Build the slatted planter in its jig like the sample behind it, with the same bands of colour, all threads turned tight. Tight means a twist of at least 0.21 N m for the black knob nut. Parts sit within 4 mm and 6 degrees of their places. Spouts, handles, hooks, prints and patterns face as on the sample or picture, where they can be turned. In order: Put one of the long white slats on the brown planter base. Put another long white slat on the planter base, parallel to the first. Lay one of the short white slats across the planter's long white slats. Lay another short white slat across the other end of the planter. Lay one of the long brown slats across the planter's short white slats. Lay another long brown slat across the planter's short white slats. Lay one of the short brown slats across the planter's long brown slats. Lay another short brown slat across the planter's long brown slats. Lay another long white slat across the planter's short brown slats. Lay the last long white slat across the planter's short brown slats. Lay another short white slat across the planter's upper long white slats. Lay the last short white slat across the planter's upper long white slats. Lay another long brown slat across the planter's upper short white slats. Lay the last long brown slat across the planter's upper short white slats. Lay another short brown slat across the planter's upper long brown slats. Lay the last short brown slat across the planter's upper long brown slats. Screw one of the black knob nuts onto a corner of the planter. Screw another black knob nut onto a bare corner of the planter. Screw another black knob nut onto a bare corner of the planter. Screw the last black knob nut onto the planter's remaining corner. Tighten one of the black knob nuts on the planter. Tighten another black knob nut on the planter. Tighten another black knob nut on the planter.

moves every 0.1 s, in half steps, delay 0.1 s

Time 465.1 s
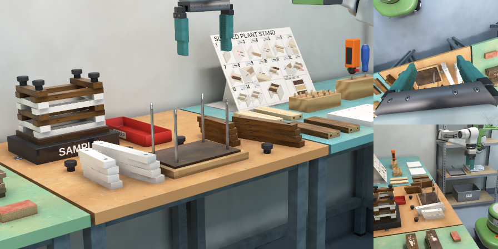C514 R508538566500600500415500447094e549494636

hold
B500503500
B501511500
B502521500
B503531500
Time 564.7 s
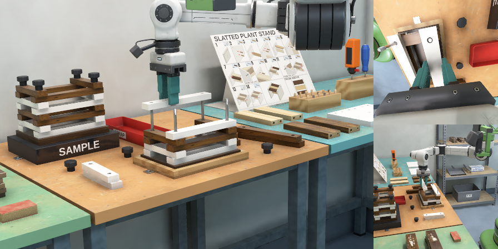C514 R485581648500600500437500578029e568527647

R500556500
R500542500
R500528500500500500519e499524497
hold
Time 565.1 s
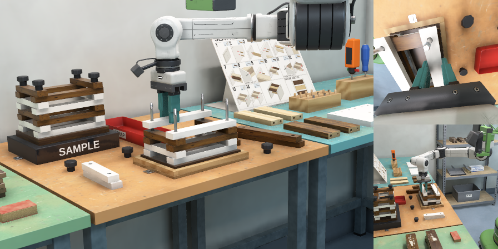C514 R485593648500600500437500578029e568533646

R501504498
hold
hold
hold
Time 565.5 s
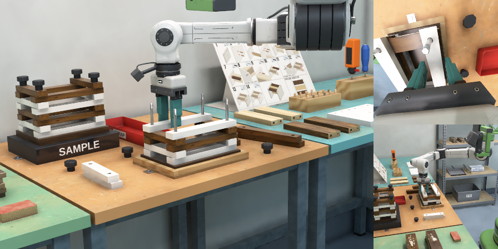C514 R485595648500600500437500578048e568535646

hold
hold
R500478500
R500456500
R495434496500490500500
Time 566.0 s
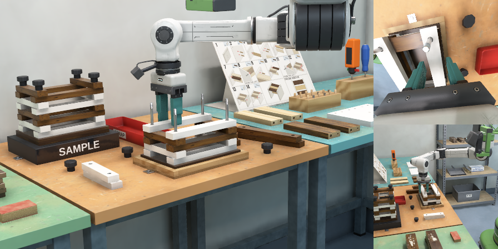C514 R485592648500600500437500578048e568534646

R491426491500480500500
R484430482500470500500
R477442474500464500500
R468460465500460500500
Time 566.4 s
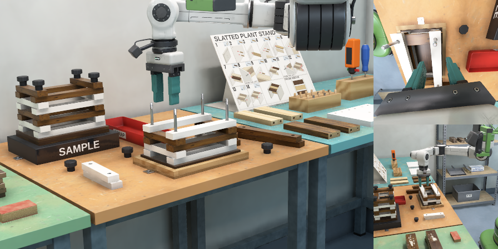C514 R483578646500600500426500567048e566526647

R462474458500462500500
R459490455500462500500
R458500452500462500500
R458508452500462500500
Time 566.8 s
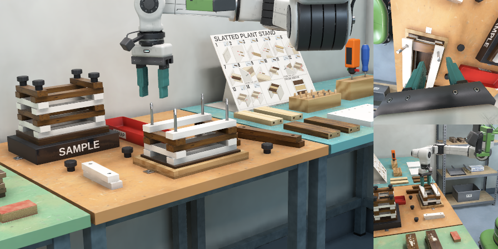C514 R475574637500600500410500544048e558522647

R457514454500462500500
R459520455500462500500
R459522455500460500500
R460524457500460500500
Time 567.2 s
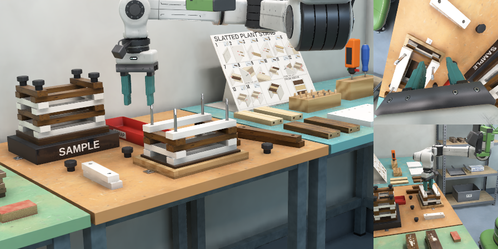C514 R466577628500600500402500517048e548523646

R460528457500462500500
R462532458499462502500
R464532459499462502500e456524486
R465534462500462500500e458526485
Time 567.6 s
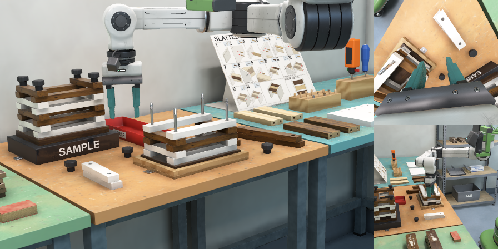C514 R458583619500600500401500489048e538526644

R466536460500462500500
R465538462500462500500
R467540463500462500500
R468544465500462500500
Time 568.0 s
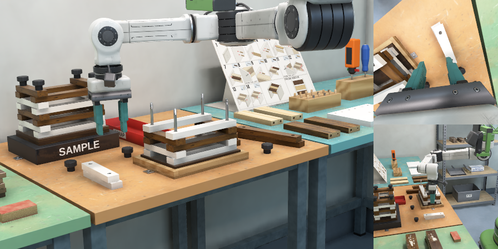C514 R451591611500600500407500462048e529531640

R473546468500466500500
R480544477499476502500
R487536485499488502500
R494520493500496500500
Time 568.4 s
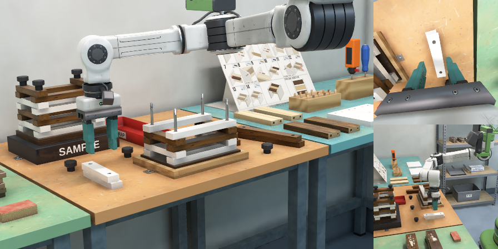C514 R446600605500600500417500444048e522535636

R497506497500498500500
hold
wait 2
R500512500
R500526500
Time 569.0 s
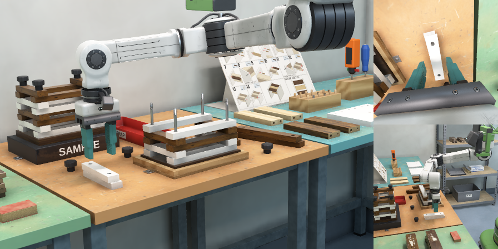C514 R445602605500600500418500442048e521537636

R502538501
R502542501
R500540500
R500530500
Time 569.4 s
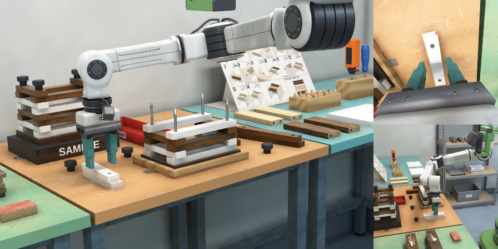C514 R445609605500600500418500442048e521540635

R500516500
hold
hold
R501498498500500500460
